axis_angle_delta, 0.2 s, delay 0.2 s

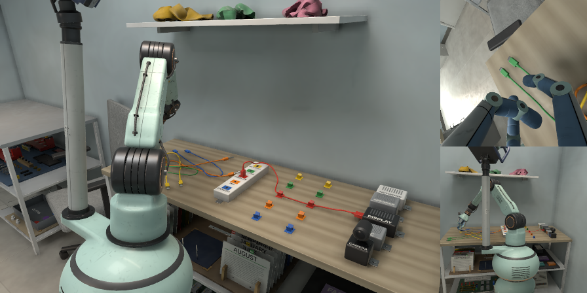R 355 487 107, -22 57 -79, 28 -74 -61, 36, tips 0 28 102, 21 12 147, -21 12 146. Base. Camera -478 -604 622, 73 57 -37, 60 -80 -3

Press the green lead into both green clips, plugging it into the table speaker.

position: -0.6 2.0 -5.2; rotation: 0.98 0.19 0.06 2.5; gripper: 3.6; index: 0.0 0.0 0.0; middle: 0.0 0.0 0.0
base: 0.0 0.0 0.0
